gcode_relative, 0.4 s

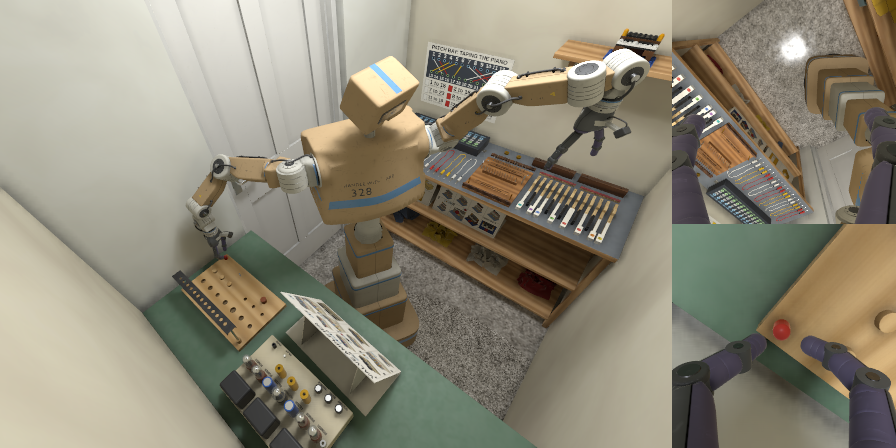R -162 -655 67, 0 0 -100, 93 -36 0, 28, tips 0 -23 146, 0 22 147. L 387 436 647, 0 0 -100, 0 -100 0, 126, tips 0 75 146, 0 -74 147. Base. Camera 880 -358 1227, -65 16 -74, 31 95 -7

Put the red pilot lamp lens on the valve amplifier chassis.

T1 G91 G1 X-1.7 Y-1.3 Z-25.1 A0.0 B0.0 C0.0 S21.2
T1 M100 (thumb) 0.0 4.8 0.3
T1 M100 (index) 0.0 -5.3 -0.1
T2 G91 G1 X0.2 Y-0.4 Z0.1
